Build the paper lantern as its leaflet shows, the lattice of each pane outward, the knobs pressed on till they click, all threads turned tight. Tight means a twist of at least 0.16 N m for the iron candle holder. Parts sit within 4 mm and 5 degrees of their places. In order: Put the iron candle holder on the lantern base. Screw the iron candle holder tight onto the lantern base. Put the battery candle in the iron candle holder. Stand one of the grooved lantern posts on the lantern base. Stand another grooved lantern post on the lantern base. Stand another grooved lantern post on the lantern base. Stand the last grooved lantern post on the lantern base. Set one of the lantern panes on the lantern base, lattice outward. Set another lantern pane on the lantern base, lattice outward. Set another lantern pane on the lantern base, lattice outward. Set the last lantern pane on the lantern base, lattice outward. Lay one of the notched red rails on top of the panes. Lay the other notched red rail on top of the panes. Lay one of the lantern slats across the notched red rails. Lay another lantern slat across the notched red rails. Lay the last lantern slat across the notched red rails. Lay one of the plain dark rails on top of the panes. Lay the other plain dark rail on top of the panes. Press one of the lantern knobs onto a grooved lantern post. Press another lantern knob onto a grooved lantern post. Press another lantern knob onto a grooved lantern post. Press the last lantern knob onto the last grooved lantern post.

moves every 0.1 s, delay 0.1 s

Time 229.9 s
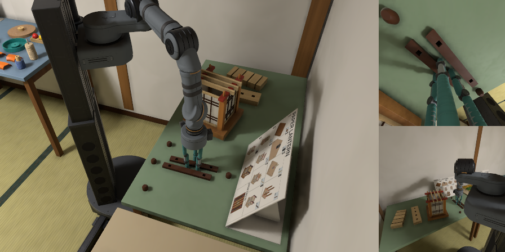C543 R502744454500600500471500404035e492614471

hold
hold
R500488501
R500474501
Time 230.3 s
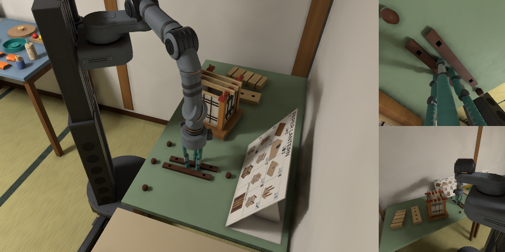C543 R502742454500600500470500404035e491612471

R501461502
R502454505501501500500
R505447511
R506443516501502501500
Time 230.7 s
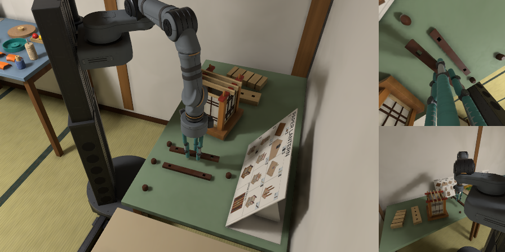C543 R503723456501600500470500405035e490594476

R508443522501503501500
R510445528501504501500
R513450534501504501500
R516454540501505501500
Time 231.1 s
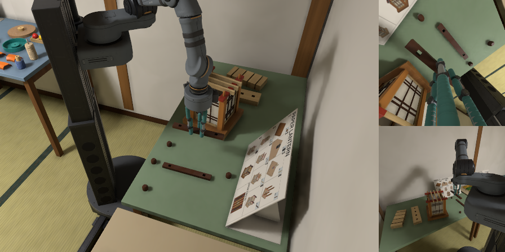C543 R507699467500600500465500406035e489573490

R518459544501505500500
R518461546500505500500
R518463548501505501500
R519465549501505501500
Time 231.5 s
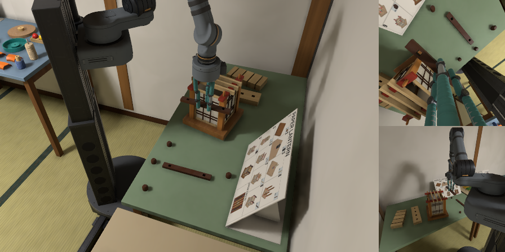C543 R515682487500600500458500409035e488560510

R521470551501505500500
R521476554501504500500
R522483556500503500500
R523489557500503500500
